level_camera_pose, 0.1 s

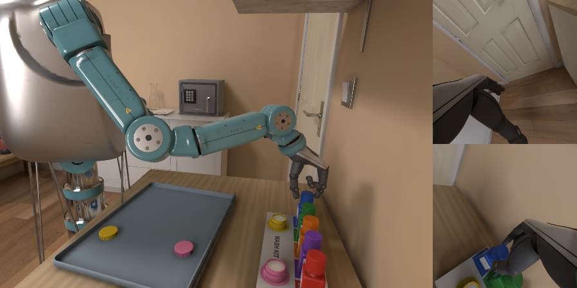R 240 302 593, 0 100 -1, 100 1 10, 24, tips 15 20 124, 15 74 125, 6 43 73. L -276 375 1274, 0 100 0, -93 0 -38, 96, tips 15 12 123, 21 -106 124, 4 -106 125. Base. Camera 419, 1 28 96, 100 -2 0
R560576398500600499600501510024t500500500i500500500m500500500 L431594568500600500407500462096t500500500i500500500m500500500 B500500500

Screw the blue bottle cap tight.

R560576398500600500586500552024i500499500m500500501
